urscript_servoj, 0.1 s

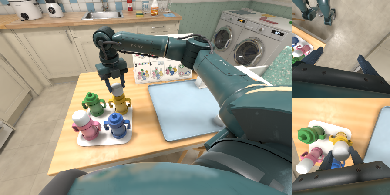R joints 86 31 -82 85 -94 96 55, 519 -146 178, 0 0 -100, -2 -100 0, 50. L joints 21 109 14 123 -54 108 -142, 262 361 372, 0 0 -100, 0 100 0, 110. Torso joints 345. Base. Head -32 45. Camera 98 -43 525, 60 -37 -71, -53 -85 0
servoj([1.5061, 0.5417, -1.4241, 1.4797, -1.6377, 1.6837, 0.9514]) # right
rq_move(138) # right
servoj([0.3747, 1.9064, 0.2432, 2.1478, -0.9338, 1.8839, -2.4841]) # left
rq_move(0) # left
set_torso([0.345])
set_base([0.000, 0.000, 0.0000])
set_head([-0.5543, 0.7870])

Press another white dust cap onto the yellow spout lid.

servoj([1.4997, 0.5451, -1.4262, 1.4829, -1.6420, 1.6765, 0.9515]) # right
rq_move(152) # right
servoj([0.3755, 1.9059, 0.2429, 2.1481, -0.9336, 1.8842, -2.4838]) # left
set_base([0.000, 0.000, 0.0003])
